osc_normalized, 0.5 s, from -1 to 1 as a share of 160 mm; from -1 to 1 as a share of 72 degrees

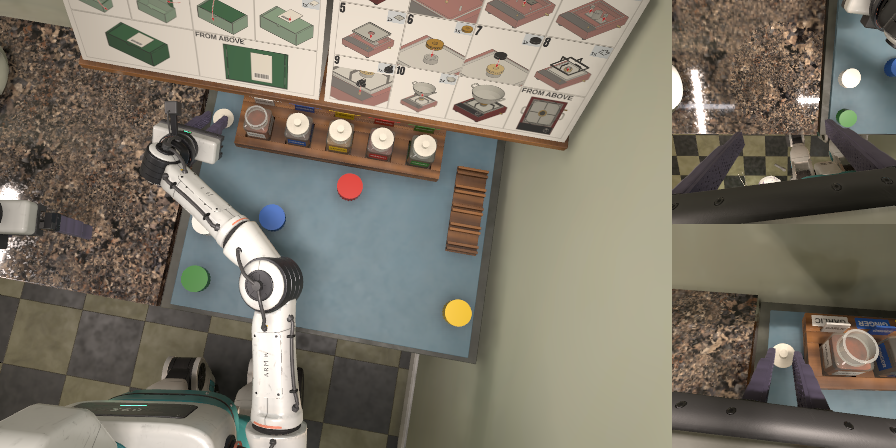R 722 -58 78, 61 -16 -78, -25 -97 0, 28. L 440 175 279, 0 0 -100, 0 -100 0, 128. Base. Camera 332 -328 1158, 15 0 -99, 2 -100 1

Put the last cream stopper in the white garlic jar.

[0.096, -0.022, -0.149, 0.000, 0.000, 0.000, 0.57, 0.000, 0.000, 0.000, 0.000, 0.000, 0.000, -1.00, 0.000, 0.000, 0.000]
